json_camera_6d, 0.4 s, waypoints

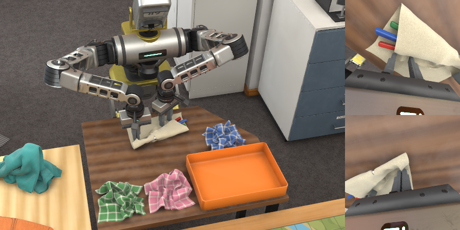R -140 82 1887, -2 74 68, -96 17 -22, 2. L -28 24 1982, -2 74 67, -67 49 -56, 33. Base. Camera 2164, 2 -74 -67
{"right": {"position": [-0.140, 0.082, 1.887], "rotation": [0.277, 0.655, -0.703, -0.961, 0.174, -0.217], "gripper": 0.002}, "left": {"position": [-0.028, 0.024, 1.982], "rotation": [0.744, 0.461, -0.484, -0.668, 0.488, -0.561], "gripper": 0.033}, "base": [0.000, 0.000, 0.000]}

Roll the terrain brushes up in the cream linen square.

{"right": {"position": [-0.140, 0.082, 1.887], "rotation": [0.277, 0.655, -0.703, -0.961, 0.174, -0.217], "gripper": 0.004}, "left": {"position": [-0.029, 0.027, 1.983], "rotation": [0.740, 0.464, -0.487, -0.673, 0.488, -0.557], "gripper": 0.026}, "base": [0.000, 0.000, 0.000]}
